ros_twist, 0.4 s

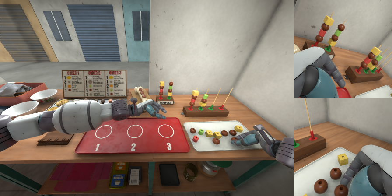R 628 -406 31, 38 32 -87, 64 -77 0, 13, tips 22 33 152, 23 79 154, 9 55 89. L 680 -5 106, -7 -89 -44, -100 6 3, 16, tips 21 -32 153, 23 -83 155, 8 -54 92. Base. Head 10 34. Camera 241 15 508, 82 14 -56, 17 -98 0

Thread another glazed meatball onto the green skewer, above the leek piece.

right_twist: {linear: {x: 0.026, y: 0.017, z: 0.096}, angular: {x: 0.00, y: 0.00, z: -0.05}}
right_gripper: {position: 0.000}
right_thumb: {thumb_x: 0.000, thumb_y: 0.006, thumb_z: -0.001}
right_index: {index_x: 0.000, index_y: -0.003, index_z: -0.001}
right_middle: {middle_x: 0.000, middle_y: 0.000, middle_z: -0.013}
left_twist: {linear: {x: 0.000, y: 0.000, z: 0.000}, angular: {x: 0.00, y: 0.00, z: 0.00}}
left_gripper: {position: 0.016}
left_thumb: {thumb_x: 0.000, thumb_y: 0.000, thumb_z: 0.000}
left_index: {index_x: 0.000, index_y: 0.000, index_z: 0.000}
left_middle: {middle_x: 0.000, middle_y: 0.000, middle_z: 0.000}
cmd_vel: {linear: {x: 0.000, y: 0.000}, angular: {z: 0.000}}
head: {pan: 0.00, tilt: 0.00}
